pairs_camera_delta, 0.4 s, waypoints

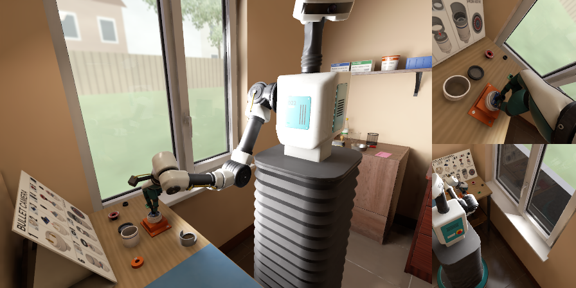R -240 239 780, 5 96 28, -70 -17 69, 6, tips 15 32 124, 16 60 125, 6 45 62, -10 43 56, -22 42 51. Base. Camera 520, -5 -96 -28

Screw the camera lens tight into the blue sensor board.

position x=-1 y=+0 z=+1 rotation rx=-1.2 ry=-30.4 rz=-8.7 grip=+3 thumb thumb_x=+0 thumb_y=-2 thumb_z=+0 index index_x=+0 index_y=+2 index_z=+0 middle middle_x=+0 middle_y=+0 middle_z=+1 ring ring_x=+0 ring_y=-1 ring_z=+0 little little_x=+0 little_y=+0 little_z=+0 | base forward=+0 left=+0 turn_left=+0.0
